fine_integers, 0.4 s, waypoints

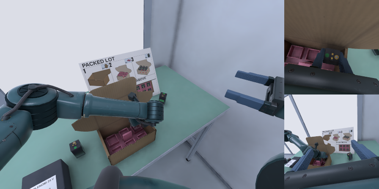R 334 -338 356, 79 61 -7, 61 -79 0, 110. L 480 -67 97, 58 21 -79, 33 -94 -1, 38. Base. Camera 111 -18 571, 73 -16 -67, -21 -98 0
33431,-33826,35558,-19157,-6568,-17886,11000,47995,-6714,9661,-28265,-4701,-9645,3766,0,0,0

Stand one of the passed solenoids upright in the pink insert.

33404,-33815,35560,-19151,-6573,-17891,11000,47965,-6793,7067,-28282,-4690,-9659,0,2,1,0
